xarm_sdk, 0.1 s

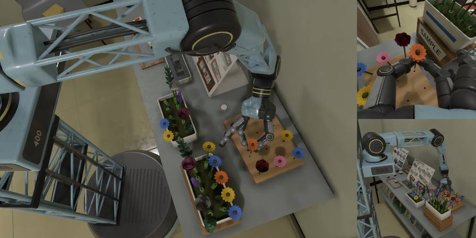R 670 76 148, -17 -79 -59, -98 19 3, 0, tips 0 -14 176, 30 103 172, 0 10 178, -30 101 173. Camera 568 -251 1094, -16 42 -90, 99 4 -16
arm.set_servo_cartesian([670.1, 75.7, 147.8, 176.8, -53.9, -98.1])
arm.set_gripper_position(0)
arm.move_thumb(0.0, -13.9, 175.6)
arm.move_index(30.3, 102.9, 172.4)
arm.move_middle(0.0, 9.5, 177.8)
arm.move_ring(-30.3, 100.5, 173.4)

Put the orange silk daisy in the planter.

arm.set_servo_cartesian([667.1, 79.8, 151.7, 176.7, -54.0, -98.1])
arm.move_thumb(0.0, -9.3, 173.9)
arm.move_index(30.3, 100.8, 173.1)
arm.move_middle(0.0, 3.0, 174.5)
arm.move_ring(-30.3, 100.1, 173.6)
